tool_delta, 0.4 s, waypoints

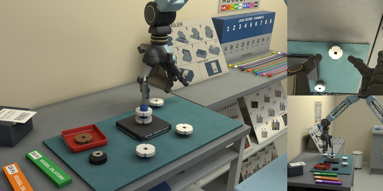R 58 425 1085, 0 100 -1, 76 1 65, 81, tips 0 -53 176, 30 125 157, 0 51 178, -30 122 159. Camera 505, 1 38 92, 100 -2 0

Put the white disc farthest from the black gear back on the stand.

R503504519499501499501t500501500i500500500m500500500r500503497
